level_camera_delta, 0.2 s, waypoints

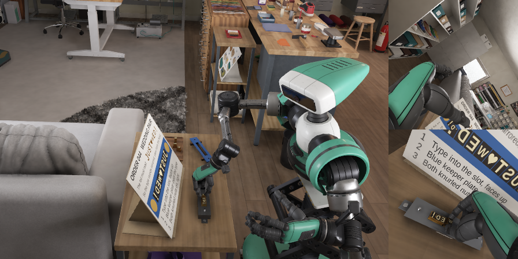R 91 987 1070, 10 99 -10, -99 10 1, 3, tips 15 33 124, 16 58 126, 6 44 68, -10 41 61, -21 40 55. L 220 652 676, -71 -11 69, 70 -1 71, 96, tips 15 12 123, 21 -106 124, 4 -106 125, -13 -107 122, -28 -104 102. Base. Camera 1029, 3 54 84, 100 -6 0

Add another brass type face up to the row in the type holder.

R501503496500500506497t500504499i500496499m500500500r500500500l501499501 L500500500 B500500500
